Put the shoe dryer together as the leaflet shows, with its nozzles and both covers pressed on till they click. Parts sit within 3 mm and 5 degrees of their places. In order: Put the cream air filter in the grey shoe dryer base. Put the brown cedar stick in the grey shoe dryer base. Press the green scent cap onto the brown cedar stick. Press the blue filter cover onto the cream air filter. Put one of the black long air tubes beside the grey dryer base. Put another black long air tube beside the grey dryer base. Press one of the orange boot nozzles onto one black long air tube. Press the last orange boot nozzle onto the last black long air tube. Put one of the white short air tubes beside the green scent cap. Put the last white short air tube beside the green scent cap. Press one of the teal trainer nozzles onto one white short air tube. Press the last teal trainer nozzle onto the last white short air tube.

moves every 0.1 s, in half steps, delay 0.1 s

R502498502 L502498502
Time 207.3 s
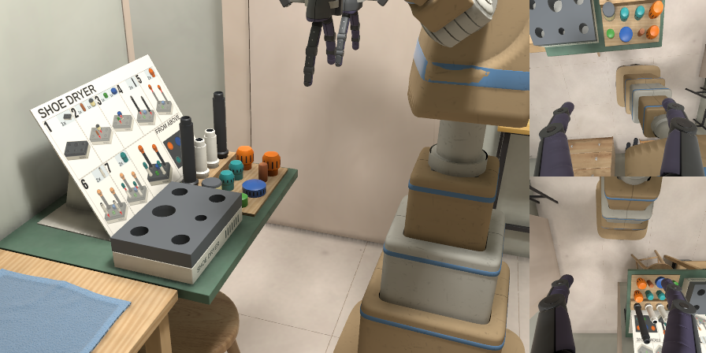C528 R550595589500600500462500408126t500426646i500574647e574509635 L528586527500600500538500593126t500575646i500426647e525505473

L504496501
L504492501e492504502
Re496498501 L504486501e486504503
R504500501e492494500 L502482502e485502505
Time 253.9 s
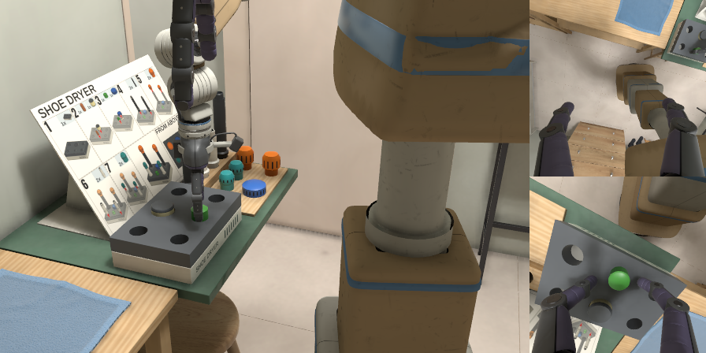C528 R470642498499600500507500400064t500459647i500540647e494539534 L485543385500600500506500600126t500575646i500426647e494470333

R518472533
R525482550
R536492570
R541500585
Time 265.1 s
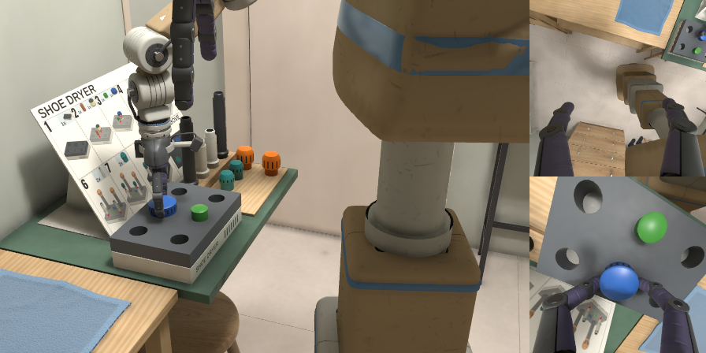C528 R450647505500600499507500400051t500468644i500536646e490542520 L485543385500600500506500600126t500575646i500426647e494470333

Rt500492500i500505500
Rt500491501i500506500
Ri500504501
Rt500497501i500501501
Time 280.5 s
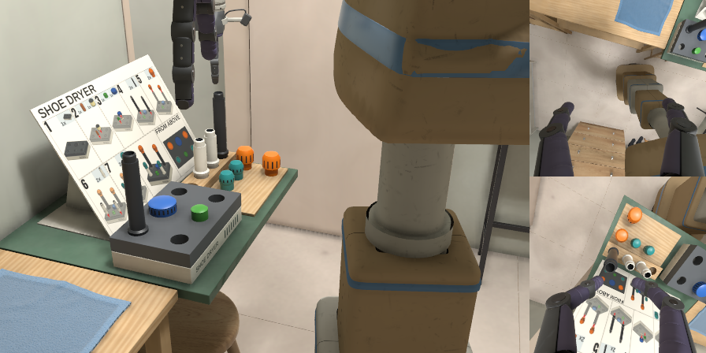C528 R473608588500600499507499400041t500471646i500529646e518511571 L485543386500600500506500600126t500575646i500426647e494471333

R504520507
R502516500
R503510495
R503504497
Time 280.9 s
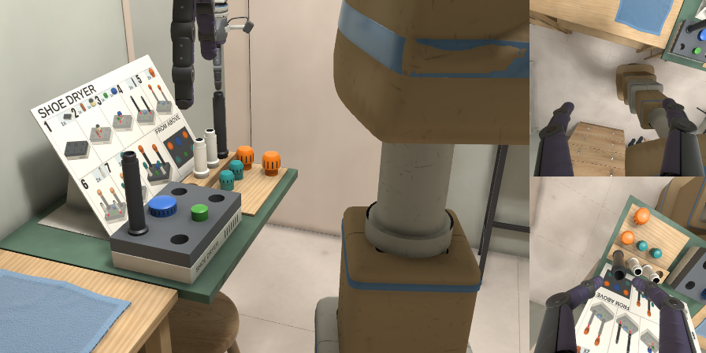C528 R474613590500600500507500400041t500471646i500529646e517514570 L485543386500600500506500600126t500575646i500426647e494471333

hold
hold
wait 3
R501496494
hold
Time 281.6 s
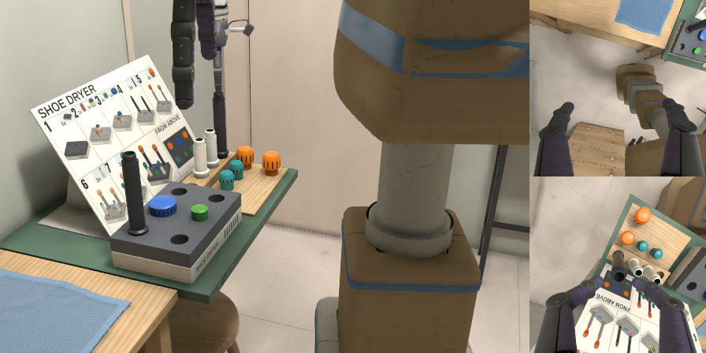C528 R474613590500600500507500400041t500471646i500529646e517514570 L485543386500600500506500600126t500575646i500426647e494471333

R503494493
hold
R503496497
hold
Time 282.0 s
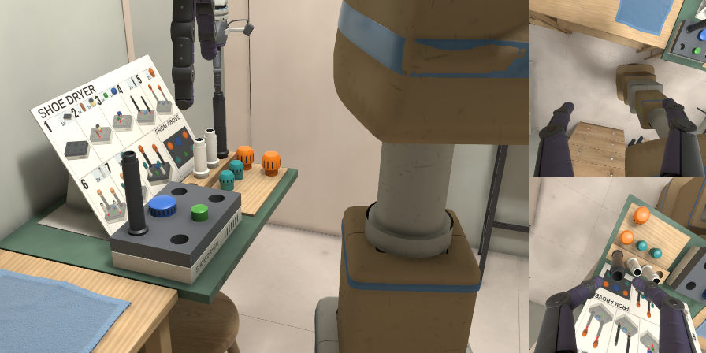C528 R474613589500600500507500400041t500471646i500529646e517514570 L485543386500600500506500600126t500575646i500426647e494471333

R502510498
R502524498
R503534497
R503538497
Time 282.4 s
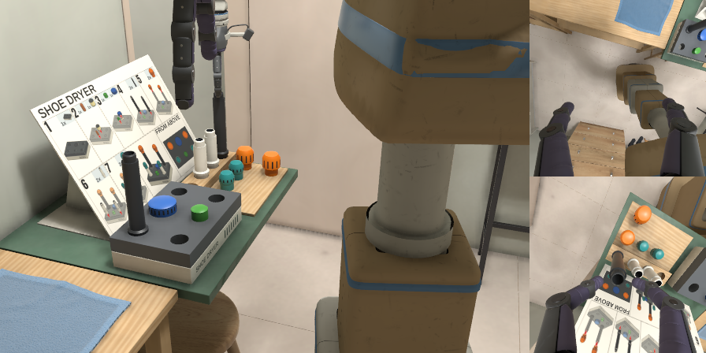C528 R474618589500600500507500400041t500471646i500529646e516517569 L485543386500600500506500600126t500575646i500426647e494471333

R503532497
R503520497
R502508498
hold
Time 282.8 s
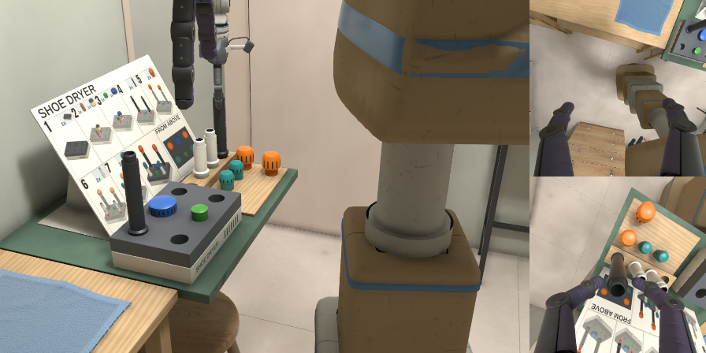C528 R474623589500600500507500400041t500471646i500529646e514520568 L485543386500600500506500600126t500575646i500426647e494471333

hold
R503496497
Rt500503500i500497500
Rt500504500i500495500
Rt500504500
Rt500504500i500495500
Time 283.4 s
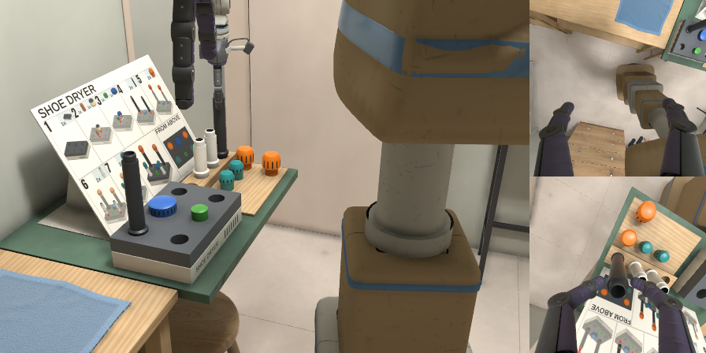C528 R474624590500600500507500400034t500474646i500525646e514521567 L485543386500600500506500600126t500575646i500426647e494471333

Rt500504500i500495500
Rt500504500i500495500
Rt500504500i500495500
Rt500505498i500491497
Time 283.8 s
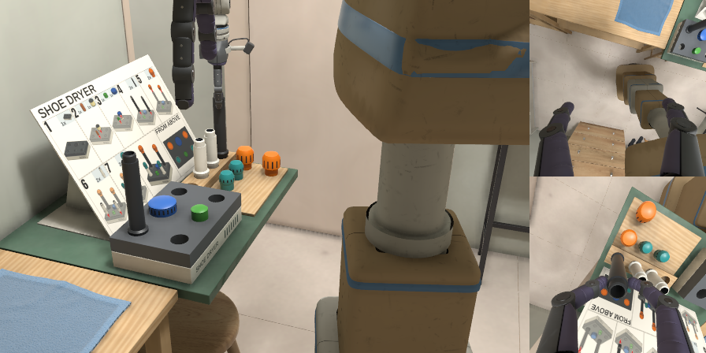C528 R474624590500600500507500400027t500478646i500521647e514521567 L485543386500600500506500600126t500575646i500426647e494471333

Rt500513495i500480492
Rt500520491i500470485
R503494497t500520492i500470486
R503478495t500520492i500470486
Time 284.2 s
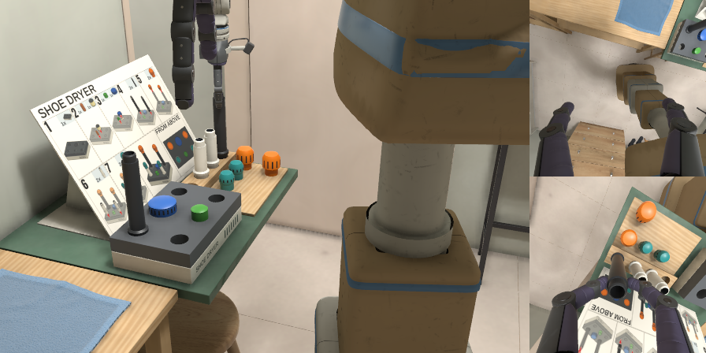C528 R474624590500600500507500400024t500479645i500519646e514521567 L485543386500600500506500600126t500575646i500426647e494471333

R503456497
R507444494
R514440489
R521444477
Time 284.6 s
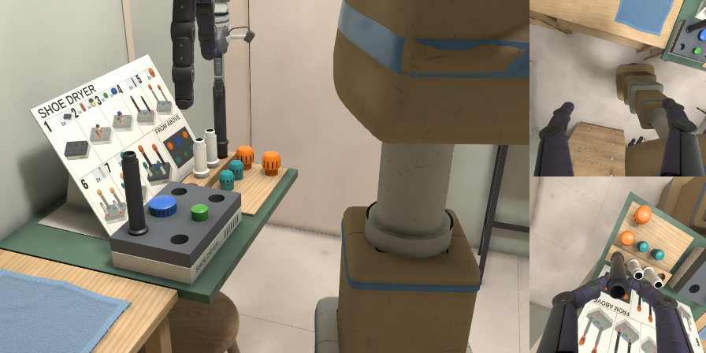C528 R475614589499600500507500400024t500479645i500519646e519514571 L485543386500600500506500600126t500575646i500426647e494471333

R527450463
R528458443
R524464425
R517468408500500498500
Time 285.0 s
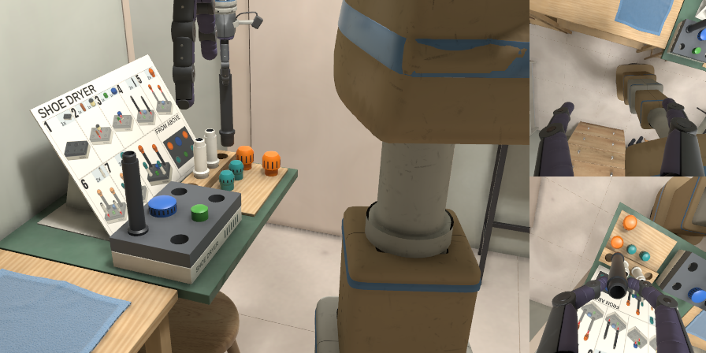C528 R480606578499600500507500400024t500479645i500519646e528510575 L486543386500600500506500600126t500575646i500426647e494471333

R506472398
R497478394
R486480392
R478482392
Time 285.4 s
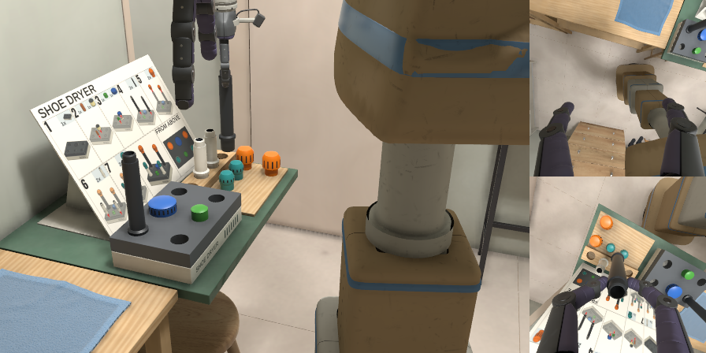C528 R479601557500600501507501400024t500479645i500519646e524508574 L485543386500600500506500600126t500575646i500426647e494471333

R471484396
R464488402e426490451
R456488405
R451492419
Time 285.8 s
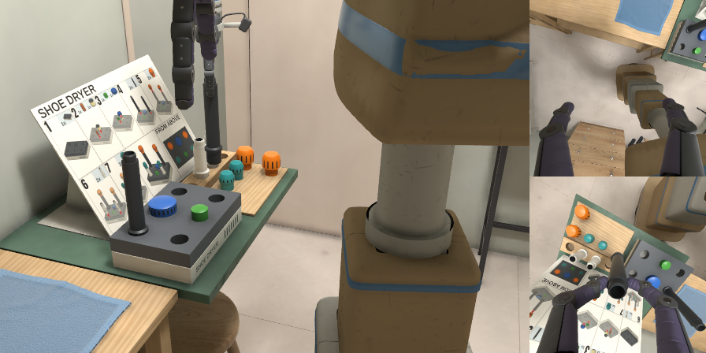C528 R471599537500600501507501400024t500479645i500519646e510507565 L485543386500600500506500600126t500575646i500426647e495471333

R448496430
R450502450
R453506463
R463514480
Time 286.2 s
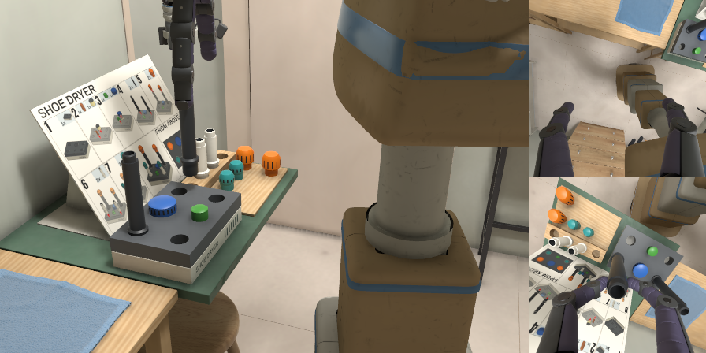C528 R460600525501600500507500400024t500479645i500519646e498507554 L485543386500600500506500600126t500575646i500426647e495471333

R474520492
R487520499
R498518500
R502512500
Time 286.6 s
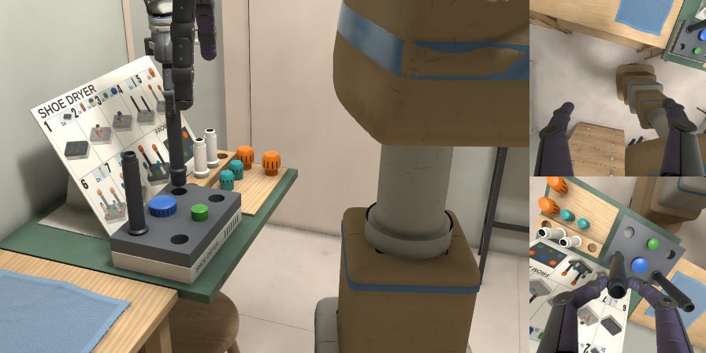C528 R456604524500600500507500400024t500479645i500519646e496510551 L485543386500600500506500600126t500575646i500426647e495471333

R502508500
hold
hold
hold
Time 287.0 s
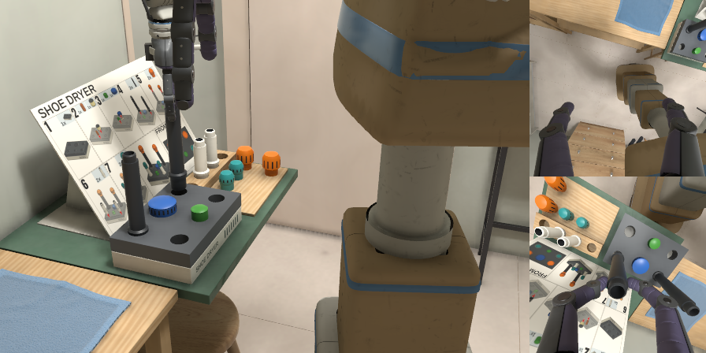C528 R456606524500600500507500400024t500479645i500519646e495511550 L485543386500600500506500600126t500575646i500426647e495471333

hold
hold
R504498501
hold
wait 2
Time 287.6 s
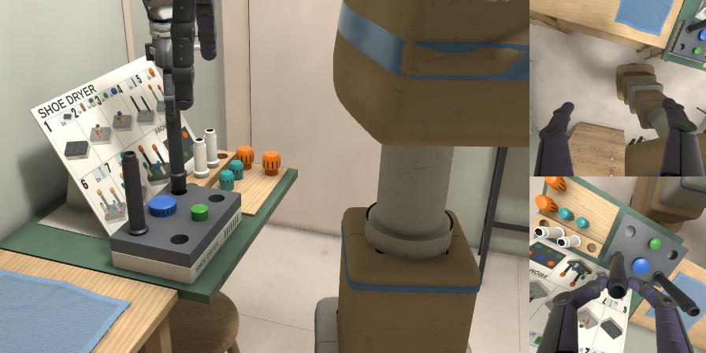C528 R456606524500600500507500400024t500479645i500519646e496511551 L485543386500600500506500600126t500575646i500426647e495471333

R502504498
R502510498
R502514500
R502512500
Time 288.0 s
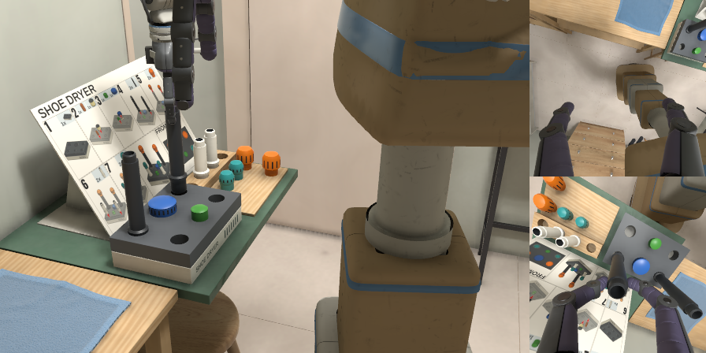C528 R456608524500600500507500400024t500479645i500519646e495513550 L485543386500600500506500600126t500575646i500426647e495471333

R504508499
hold
hold
hold
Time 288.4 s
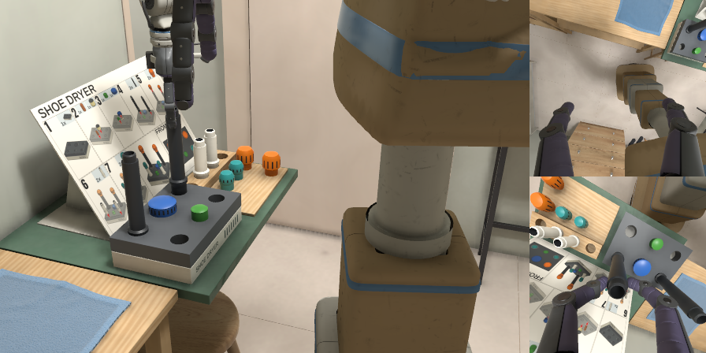C528 R456610524500600500507500400024t500479645i500519646e495514550 L485543386500600500506500600126t500575646i500426647e495471333

R502508500
R502518500
R504522499
R504520499
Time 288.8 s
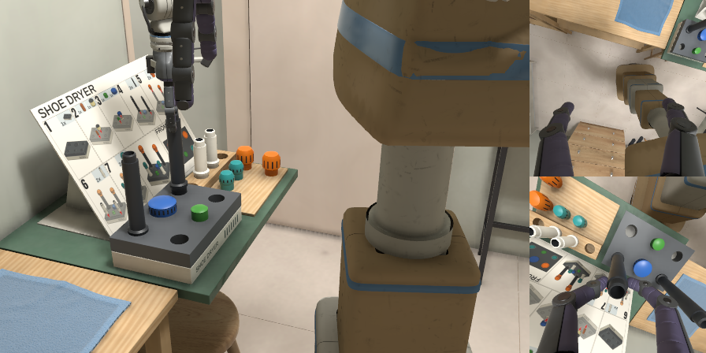C528 R456613524500600500507500400024t500479645i500519646e495516549 L485543386500600500506500600126t500575646i500426647e495471333

R502514500
R502508500
hold
hold
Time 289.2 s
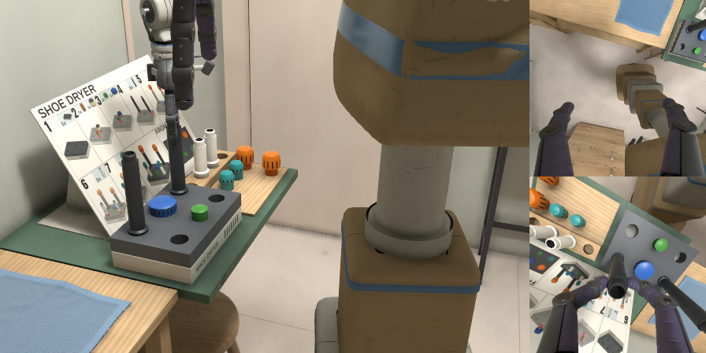C528 R456616524500600500507500400024t500479645i500519646e495517549 L485543386500600500506500600126t500575646i500426647e495471333

hold
Rt500516494i500477491
Rt500505499i500492498
Rt500499500i500501500
Rt500497500i500503500
Rt500495500i500505500
Rt500493500i500507500
Rt500495500
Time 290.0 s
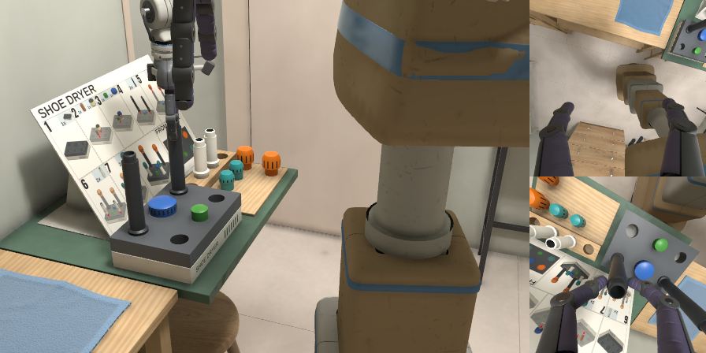C528 R456616524500600500507500400033t500475645i500524646e495517549 L485543386500600500506500600126t500575646i500426647e495471333

hold
hold
hold
R502478500t500493500i500507500
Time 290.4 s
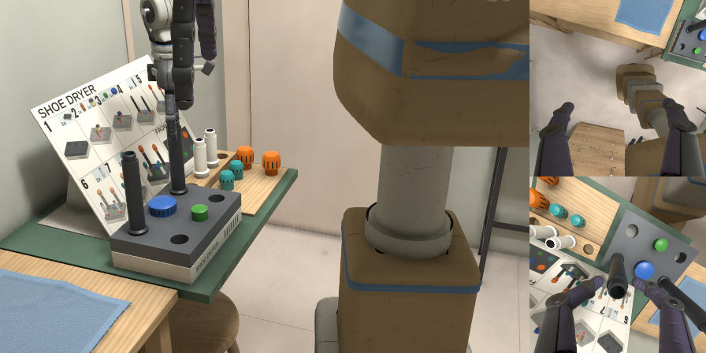C528 R456616524500600500507500400041t500471645i500528646e495517549 L485543386500600500506500600126t500575646i500426647e495471333

R504458499e498470502
R506452501e501468506
R511460504
R523474513
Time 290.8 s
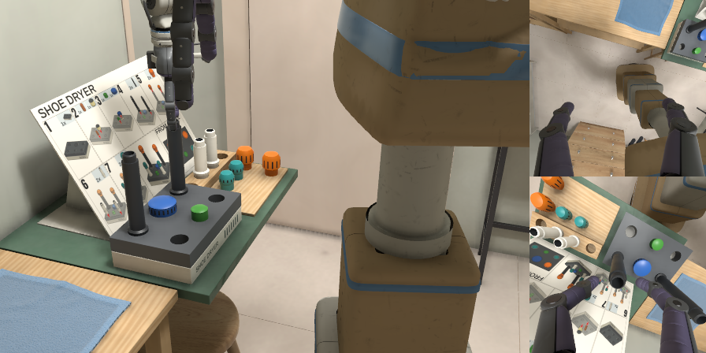C528 R457608525500600500507500400054t500464645i500535646e496512551 L485543386500600500506500600126t500575646i500426647e495471333

R536490525t500500501
R552508540500498500500
R563520554500496500500
R568530565500494500500
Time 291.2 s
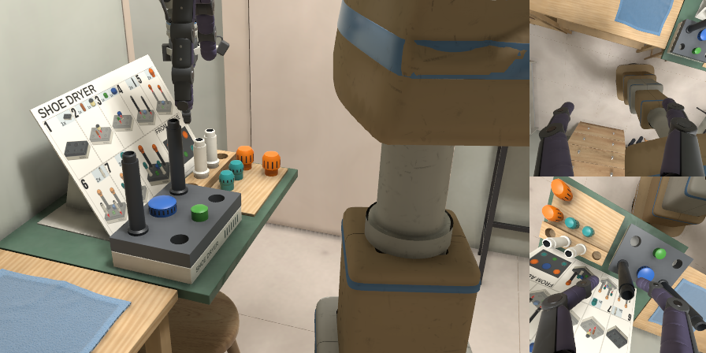C528 R466609532500600500508500400054t500464646i500535646e504512560 L485543386500600500506500600126t500575646i500426647e495471333

R565538572500494500500
R562542576500494500500
R557546584500494500500
R549546583500494500500
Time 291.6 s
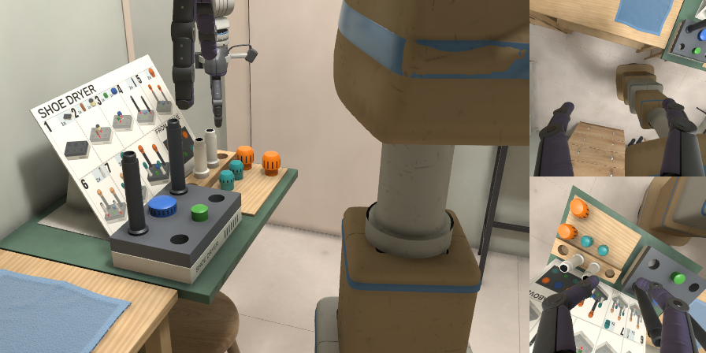C528 R479618549500600500513500401054t500464646i500535646e517516570 L485543386500600500506500600126t500575646i500426647e495471333

R543548585502494500500
R538548586502494500500e527514512
R532550587500494500500e522522507
R522546581500494502500
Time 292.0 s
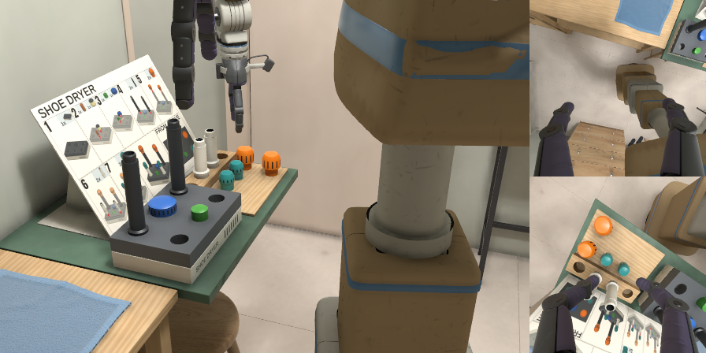C528 R487629567501600500518500402054t500464646i500535646e524520573 L485543386500600500506500600126t500575646i500426647e495471333

R518544574500496502500
R511542561502496502500
R507538550
R503534534
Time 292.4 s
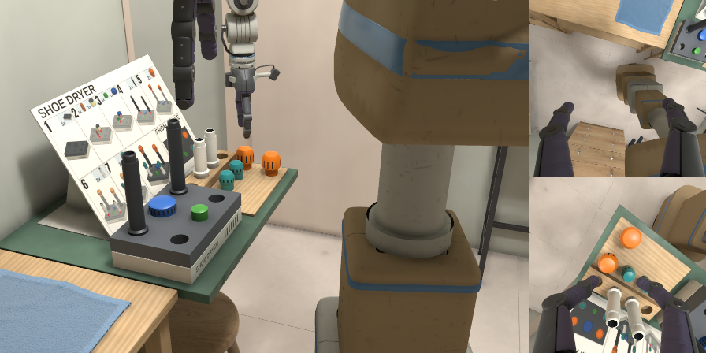C528 R489639581500600500520500402054t500464646i500535646e524526572 L485543386500600500506500600126t500575646i500426647e495471333

R502530520500498500500
R502524508
R502518502
R502512500
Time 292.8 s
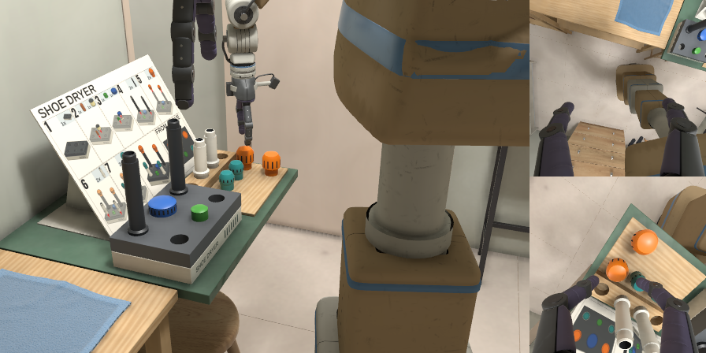C528 R489645584501600500521500402054t500464646i500535646e521531569 L485543386500600500506500600126t500575646i500426647e495471333

R502506498
R501502496
R502498498
hold
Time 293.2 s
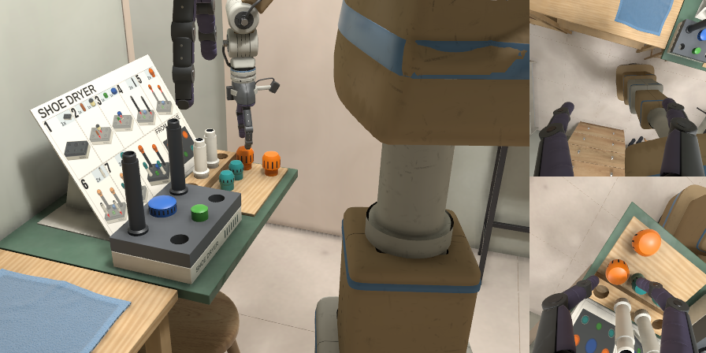C528 R489647584500600500521500402054t500464646i500535646e521532568 L485543386500600500506500600126t500575646i500426647e495471333

hold
R502512498
R502526498
R502536498
R502538498
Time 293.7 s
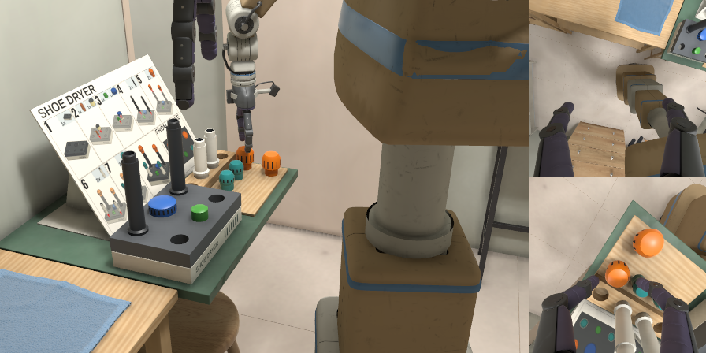C528 R489651584501600500521500402054t500464646i500535646e519537565 L485543386500600500506500600126t500575646i500426647e495471333

R502530498
R502518498
R502506498
hold
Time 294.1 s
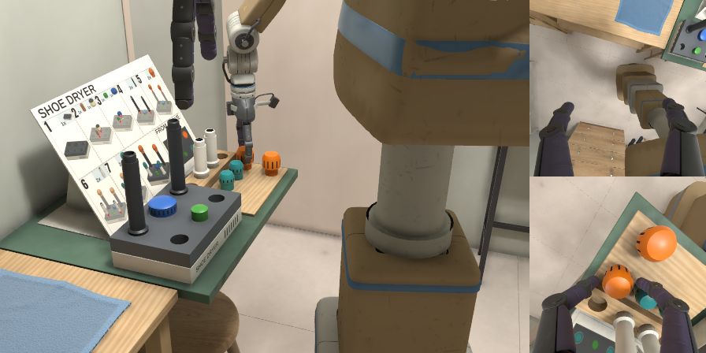C528 R489657584501600500521500402054t500464646i500535646e518543561 L485543386500600500506500600126t500575646i500426647e495471333

hold
hold
Rt500505500i500495501
hold
Rt500506500i500495500
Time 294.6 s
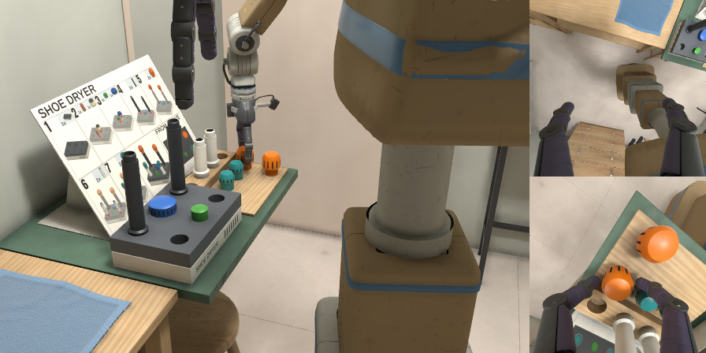C528 R489657584500600500521500402048t500468646i500532647e518543561 L485543386500600500506500600126t500575646i500426647e495471333

Rt500506500i500494500
Rt500506500i500494500
Rt500503500i500498500
Rt500519493i500473490
Rt500536482i500450471
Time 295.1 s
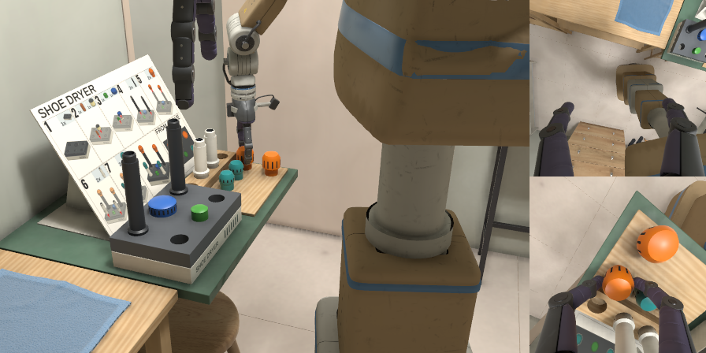C528 R489657584500600500521500402041t500472647i500529647e518543561 L485543386500600500506500600126t500575646i500426647e495471333

Rt500546470i500439451
Rt500545471i500439452
R502484498i500438451
R501464496t500543473
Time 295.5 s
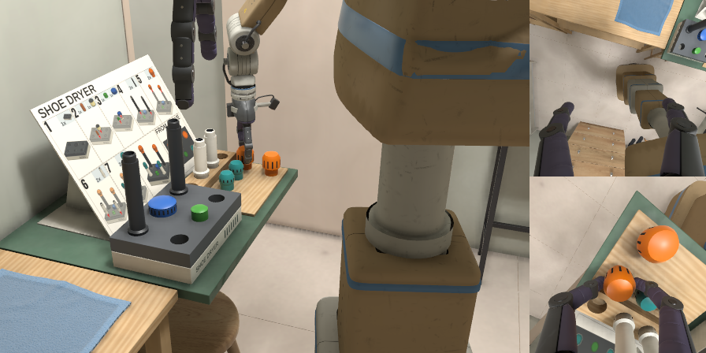C528 R489657584501600500521500402036t500476644i500528646e518542562 L485543386500600500506500600126t500575646i500426647e495471333

R501440487500502502500
R501422477
R498412462500502500500
R493410442
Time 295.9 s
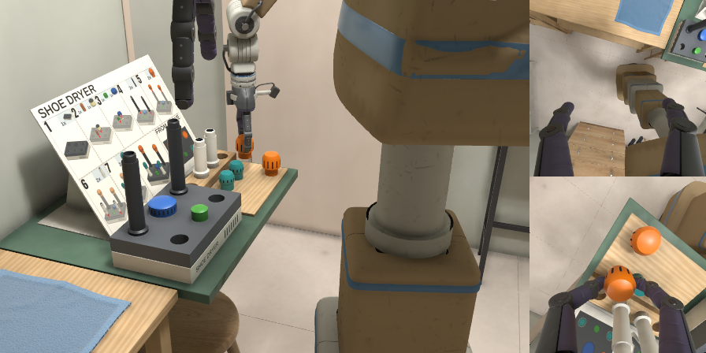C528 R489647582499600500520501402036t500476644i500528646e522532569 L485543386500600500506500600126t500575646i500426647e495471333

R490414428500502498500e508448517
R487420421500504498500e500460508
R481426414e490468500
R478432411498504498500e478478493
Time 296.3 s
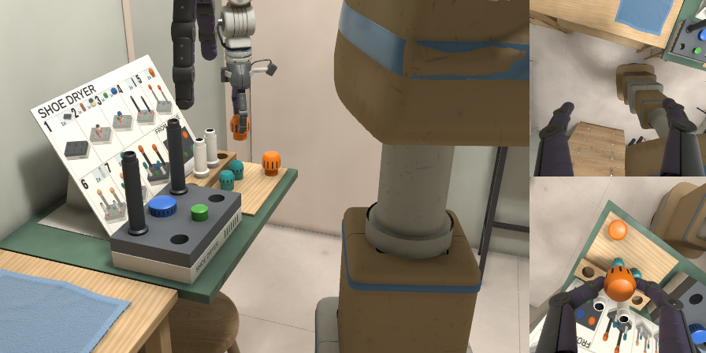C528 R486628567500600501518501402036t500476644i500528646e525519574 L485543386500600500506500600126t500575646i500426647e495471333

R473436408498504498500e462480484
R471440406500504498500e456480479
R471446408500504498500e449486472
R467448405500504500500e441486464
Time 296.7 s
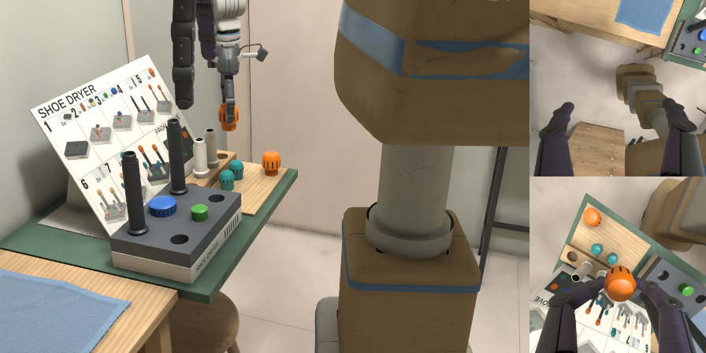C528 R481617551500600501516501401036t500476644i500528646e520516571 L485543386500600500506500600126t500575646i500426647e495471333

R465452407500504500500e435482457
R461452406498504500500
R459454407498504498500
R457456409500504498500e432474433
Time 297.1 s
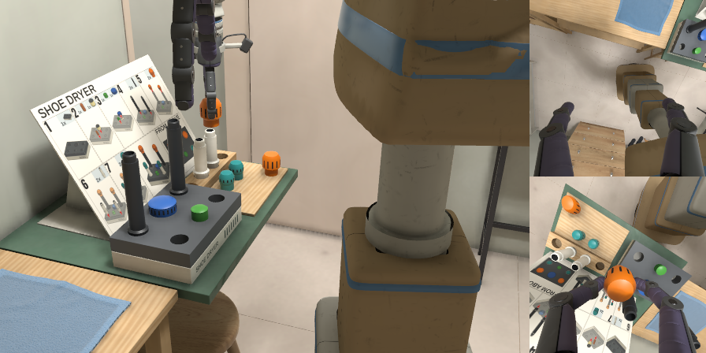C528 R473607531499600500513501401036t500476644i500528646e508512563 L485543386500600500506500600126t500575646i500426647e495471333

R453460408500504500500e432462425
R449462409500504500500e435456412
R448464413e446466414
R444468414500502500500
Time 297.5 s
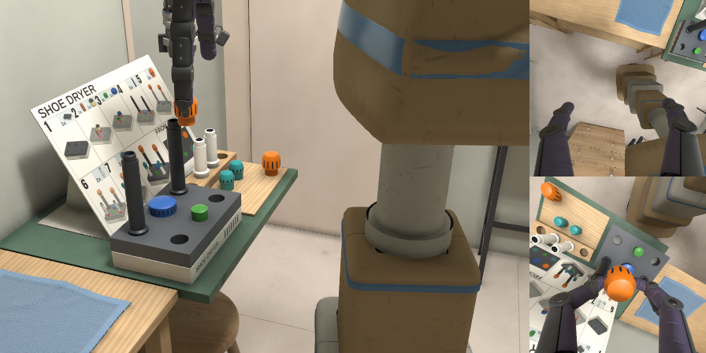C528 R461598510500600501510500400036t500476644i500528646e491503543 L485543386500600500506500600126t500575646i500426647e494470333

R445474420
R447478426498502502500
R454488439498502502500
R460498449
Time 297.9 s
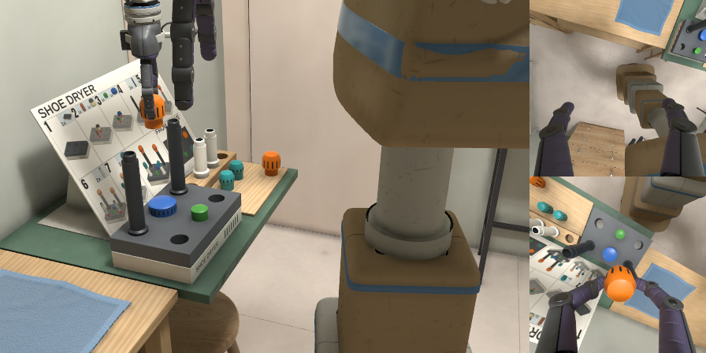C528 R449593493500600500508500400036t500476644i500528646e484503526 L485543385500600500506500600126t500575646i500426647e495471333

R467506462500502500500
R476516475
R487522487
R497522495
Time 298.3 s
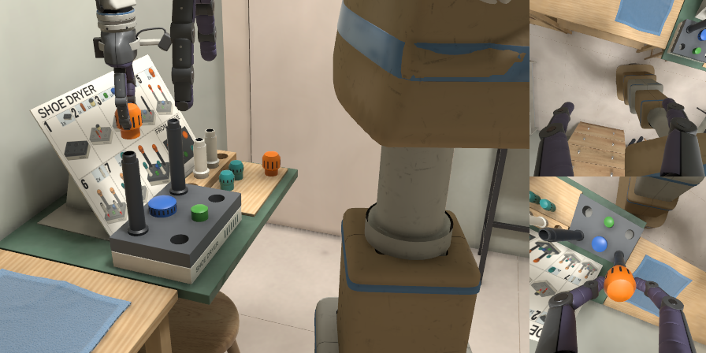C528 R442595486501600500507500400036t500476644i500528646e482506516 L485543385500600500506500600126t500575646i500426647e495471333

R502516500
R502510502
R502504502
Rt500543474i500438450
